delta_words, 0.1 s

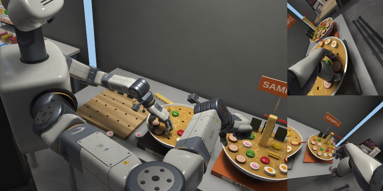R 308 577 614, 18 98 11, 85 -21 49, 35, tips 15 22 125, 24 71 125, 7 71 125, -10 40 66, -22 39 60. L 97 785 877, 0 100 0, -95 0 30, 50, tips 14 -15 125, 24 -80 125, 6 -80 125, -10 -41 61, -22 -39 55. Base. Camera 888, 2 56 83, 100 -3 0

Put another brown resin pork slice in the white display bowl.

R right 0 open 1t500500500i500499500m500500500r500500500l500500500 L up 1 open 4t501504500i500500500m499500500r500501505l501501503 B500500500
